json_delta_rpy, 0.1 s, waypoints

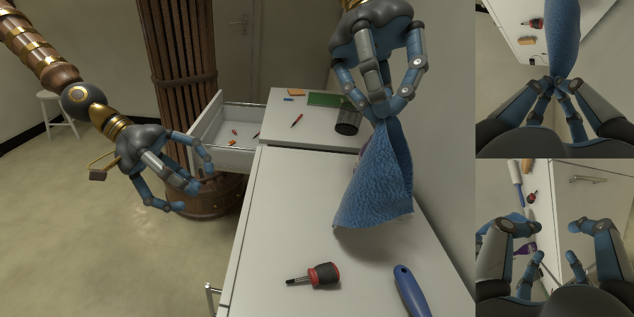R 825 -383 880, 68 47 -56, -73 35 -59, 78, tips 0 -49 179, 49 0 179, 0 49 179, -48 0 179. L 1036 -133 1074, 64 -41 -65, -1 84 -55, 0, tips 0 8 180, 9 -2 182, -1 -12 180, -12 -5 178. Camera 1188 -504 1223, -67 45 -59, 56 83 -1

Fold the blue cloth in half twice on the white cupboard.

{"right": {"position": {"x": 0.1, "y": 0.4, "z": 0.1}, "grip": 0.39, "thumb": {"thumb_x": 0.0, "thumb_y": -0.1, "thumb_z": 0.0}, "index": {"index_x": 0.1, "index_y": 0.0, "index_z": -0.1}, "middle": {"middle_x": 0.0, "middle_y": -0.7, "middle_z": -0.4}, "ring": {"ring_x": -0.5, "ring_y": 0.0, "ring_z": -0.1}}, "left": {"position": {"x": -49.7, "y": -1.7, "z": -41.4}, "rotation": {"roll": 0.0, "pitch": -0.2, "yaw": -0.4}, "thumb": {"thumb_x": 0.0, "thumb_y": -34.6, "thumb_z": -26.3}, "index": {"index_x": -49.4, "index_y": 2.1, "index_z": -44.0}, "middle": {"middle_x": 1.4, "middle_y": 46.0, "middle_z": -39.3}, "ring": {"ring_x": 41.5, "ring_y": 4.9, "ring_z": -34.2}}}
